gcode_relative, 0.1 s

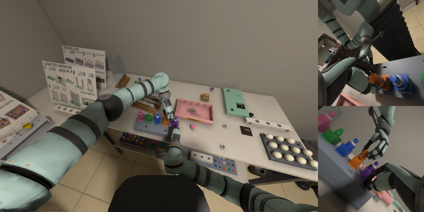R 397 -94 53, 56 -15 -82, 79 -21 58, 0, tips 13 44 102, 22 39 103, 4 36 100. L 467 -44 110, 0 0 -100, 89 46 0, 29, tips 12 -19 105, 20 -60 105, 5 -61 105. Base. Head 0 45. Camera 113 0 617, 65 0 -76, 0 -100 0

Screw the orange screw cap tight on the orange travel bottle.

T2 G91 G1 X0.0 Y0.2 Z0.5 A0.0 B0.0 C2.2 S29.4
T2 M100 (thumb) 0.9 0.0 0.0
